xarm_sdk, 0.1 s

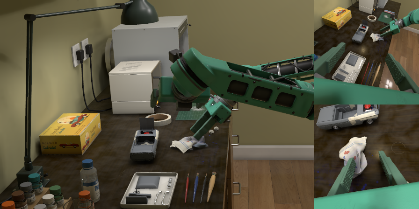R 418 -226 29, 69 18 -70, 25 -97 0, 58. L 422 143 252, 28 -81 -51, -96 -26 -12, 104. Base. Camera 258 1302 606, 17 -94 -29, -98 -16 -7
right.set_servo_cartesian([417.7, -225.9, 29.5, -179.7, -45.4, 14.0])
right.set_gripper_position(475)
left.set_servo_cartesian([421.7, 142.8, 252.1, -166.8, -58.3, -86.1])
left.set_gripper_position(850)
base.move(0.0, 0.0, 0.0)

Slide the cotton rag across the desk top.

right.set_servo_cartesian([403.3, -230.1, 58.5, -179.8, -45.4, 14.2])
right.set_gripper_position(533)
left.set_servo_cartesian([421.7, 142.7, 252.1, -166.7, -58.3, -86.1])
